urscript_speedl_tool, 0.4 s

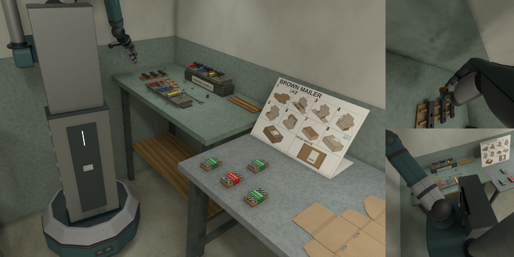R -340 577 1854, 36 93 0, 5 -1 100, 2, tips 16 34 124, 16 58 125, 6 45 62. Base. Camera 1536, 2 50 87, 100 -4 0

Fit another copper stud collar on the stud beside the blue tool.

speedl(in_tool([0.003, 0.001, 0.000, 0.00, 0.00, 0.00]), a=5)
rq_move(255)
set_thumb([0.000, 0.000, 0.000])
set_index([0.000, 0.000, 0.000])
set_middle([0.000, 0.000, 0.000])
set_base([0.102, -0.004, -0.212])
